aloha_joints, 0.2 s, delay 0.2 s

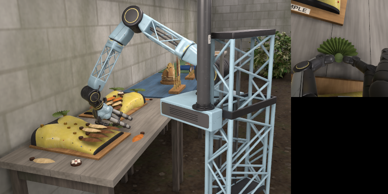R joints -15 55 28 105 111 -62 53, 628 238 815, 20 -52 -83, -81 -56 16, 21, tips 0 -25 158, 30 123 158, 0 19 160, -30 122 159. Torso joints 531. Base. Camera -791 1042 1399, 77 -58 -25, -61 -79 -4
[-0.269, 0.967, 0.485, 1.841, 1.931, -1.080, 0.928, 0.14, 0.000, -0.025, 0.158, 0.030, 0.123, 0.158, 0.000, 0.019, 0.160, -0.030, 0.122, 0.159, 0.531, 0.000, 0.000, 0.000]

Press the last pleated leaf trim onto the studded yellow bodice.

[-0.284, 0.895, 0.533, 1.847, 1.925, -1.104, 0.813, 0.04, 0.000, -0.021, 0.156, 0.030, 0.112, 0.167, 0.000, 0.012, 0.157, -0.030, 0.113, 0.166, 0.531, 0.000, 0.000, 0.000]
